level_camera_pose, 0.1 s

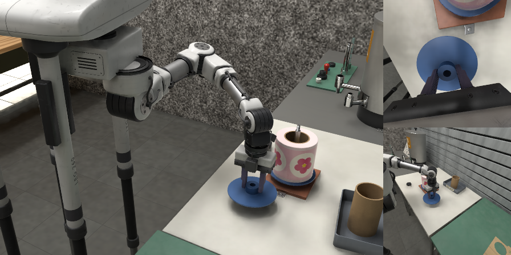R 187 804 1075, -1 100 0, 90 1 -43, 41. Base. Camera 867, 0 49 87, 100 0 0
R547701519499600500590501457041 B500500500

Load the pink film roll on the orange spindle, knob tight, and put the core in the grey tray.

R547688519499600500590501457031
